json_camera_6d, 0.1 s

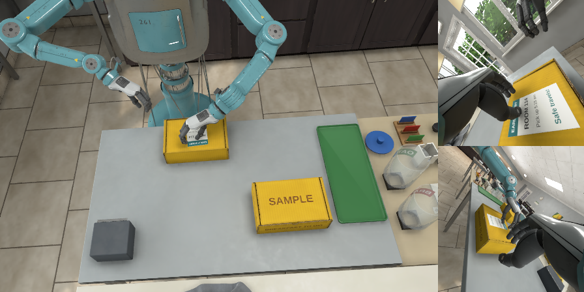R -282 -148 1315, 34 66 67, 77 22 -60, 37, tips 15 21 124, 21 72 125, 4 72 125. L -101 -30 1292, -25 64 72, 86 -20 47, 33, tips 13 -24 124, 21 -72 125, 4 -73 125. Base. Camera 1950, -5 -53 -84
{"right": {"position": [-0.282, -0.148, 1.315], "rotation": [0.540, -0.723, 0.431, 0.770, 0.218, -0.599], "gripper": 0.037, "thumb": [0.015, 0.021, 0.124], "index": [0.021, 0.072, 0.125], "middle": [0.004, 0.072, 0.125]}, "left": {"position": [-0.101, -0.030, 1.292], "rotation": [-0.446, -0.742, 0.501, 0.859, -0.196, 0.473], "gripper": 0.033, "thumb": [0.013, -0.024, 0.124], "index": [0.021, -0.072, 0.125], "middle": [0.004, -0.073, 0.125]}, "base": [0.000, 0.000, 0.000]}

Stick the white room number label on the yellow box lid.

{"right": {"position": [-0.284, -0.146, 1.313], "rotation": [0.540, -0.726, 0.427, 0.771, 0.223, -0.596], "gripper": 0.037, "thumb": [0.015, 0.020, 0.124], "index": [0.021, 0.073, 0.125], "middle": [0.004, 0.072, 0.125]}, "left": {"position": [-0.103, -0.030, 1.294], "rotation": [-0.443, -0.747, 0.495, 0.859, -0.194, 0.474], "gripper": 0.034, "thumb": [0.019, -0.023, 0.124], "index": [0.021, -0.073, 0.125], "middle": [0.004, -0.072, 0.125]}, "base": [0.000, 0.000, 0.000]}
